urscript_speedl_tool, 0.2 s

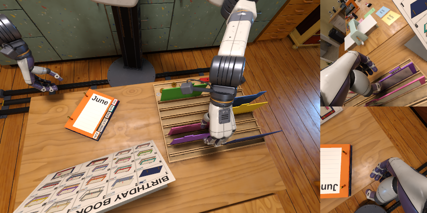R -388 554 330, 61 79 10, -59 53 -61, 31, tips 15 24 124, 21 70 125, 4 70 125, -13 71 121, -27 73 109. L 190 475 116, 0 100 0, -19 0 98, 26, tips 15 -26 124, 21 -68 125, 4 -67 125, -13 -68 121, -28 -70 109. Base. Camera 656, 7 92 40, 100 -8 0

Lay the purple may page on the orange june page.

speedl(in_tool([0.000, 0.000, 0.000, 0.00, 0.00, 0.00]), a=5) # right
rq_move(173) # right
set_thumb([0.000, 0.000, 0.000]) # right
set_index([0.000, 0.000, 0.000]) # right
set_middle([0.000, 0.000, 0.000]) # right
set_ring([0.000, 0.000, 0.000]) # right
set_little([0.000, 0.000, 0.000]) # right
speedl(in_tool([-0.003, -0.002, 0.002, -0.02, -0.02, 0.01]), a=5) # left
rq_move(185) # left
set_thumb([0.000, 0.000, 0.000]) # left
set_index([0.000, 0.000, 0.000]) # left
set_middle([0.000, 0.000, 0.000]) # left
set_ring([0.000, 0.000, 0.000]) # left
set_little([0.000, 0.000, 0.000]) # left
set_base([0.000, 0.000, 0.00])
